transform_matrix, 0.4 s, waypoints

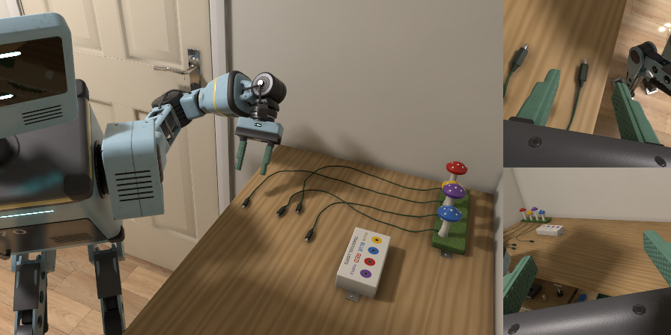R 405 -111 316, 23 97 -7, 97 -22 11, 110. L 32 518 88, 54 -34 -77, -53 -85 0, 55. Base. Camera 921 327 685, -82 18 -55, 21 98 1
right matrix: -0.093 0.968 0.232 0.405 0.093 -0.224 0.970 -0.111 0.991 0.111 -0.069 0.316; gripper: 0.110
left matrix: 0.655 -0.526 0.542 0.032 -0.401 -0.851 -0.339 0.518 0.640 0.005 -0.769 0.088; gripper: 0.055
base: 0.000 0.000 0.000

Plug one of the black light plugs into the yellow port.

right matrix: -0.092 0.968 0.232 0.405 0.093 -0.224 0.970 -0.111 0.991 0.111 -0.070 0.316
left matrix: 0.656 -0.525 0.542 0.043 -0.407 -0.851 -0.332 0.512 0.635 -0.003 -0.772 0.073; gripper: 0.026
